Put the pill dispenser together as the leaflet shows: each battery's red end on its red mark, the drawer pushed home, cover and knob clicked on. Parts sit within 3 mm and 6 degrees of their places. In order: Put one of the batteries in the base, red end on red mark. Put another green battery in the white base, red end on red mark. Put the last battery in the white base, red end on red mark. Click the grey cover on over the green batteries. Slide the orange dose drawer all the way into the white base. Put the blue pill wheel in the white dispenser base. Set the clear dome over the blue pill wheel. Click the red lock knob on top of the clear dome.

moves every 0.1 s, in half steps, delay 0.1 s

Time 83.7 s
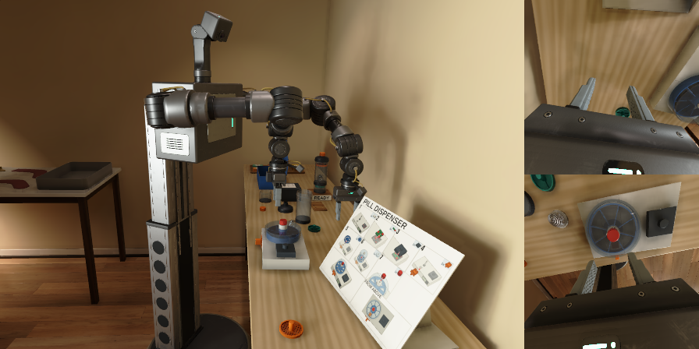C515 R518608556500600500508500400056e519512502 L587624555500600500400500492057e565522603

done
